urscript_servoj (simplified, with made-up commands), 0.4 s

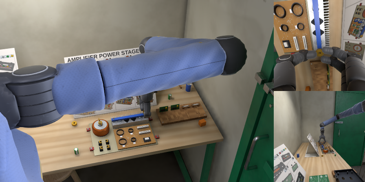R joints 68 86 -95 107 -65 -9 121, 507 -665 61, 0 0 -100, 98 -20 0, 12, tips 0 -19 158, 15 17 160, -15 15 159. Torso joints 831. Base. Camera -591 -313 1180, 73 -21 -65, -27 -96 -1
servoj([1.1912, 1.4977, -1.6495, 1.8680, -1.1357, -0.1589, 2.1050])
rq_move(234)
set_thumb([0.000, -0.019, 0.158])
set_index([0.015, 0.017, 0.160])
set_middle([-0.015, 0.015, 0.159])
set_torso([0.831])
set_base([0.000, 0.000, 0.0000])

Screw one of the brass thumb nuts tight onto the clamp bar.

servoj([1.1821, 1.4952, -1.6427, 1.8690, -1.1345, -0.1633, 2.8460])
rq_move(255)
set_thumb([0.000, -0.012, 0.155])
set_index([0.015, 0.011, 0.158])
set_middle([-0.015, 0.010, 0.157])
set_base([0.000, 0.000, -0.0001])
